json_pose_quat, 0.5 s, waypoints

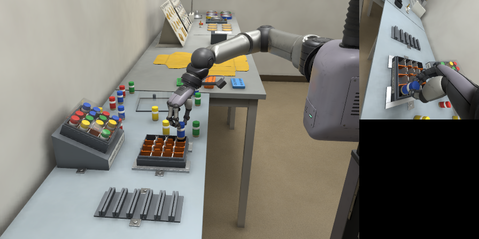R 448 -136 91, -1 1 -100, 71 70 0, 16, tips 12 24 105, 20 52 106, 5 53 105, -8 36 47. Base. Camera 367 752 533, 8 -90 -43, -100 -9 0
{"arm": {"position": [0.448, -0.136, 0.091], "rotation": [0.007, -0.385, -0.923, -0.002], "gripper": 0.016, "thumb": [0.012, 0.024, 0.105], "index": [0.020, 0.052, 0.106], "middle": [0.005, 0.053, 0.105], "ring": [-0.008, 0.036, 0.047]}, "base": [0.000, 0.000, 0.000]}

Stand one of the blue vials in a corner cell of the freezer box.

{"arm": {"position": [0.448, -0.136, 0.054], "rotation": [0.014, -0.386, -0.923, -0.009], "gripper": 0.002, "thumb": [0.014, 0.040, 0.100], "index": [0.018, 0.043, 0.103], "middle": [0.005, 0.047, 0.103]}}
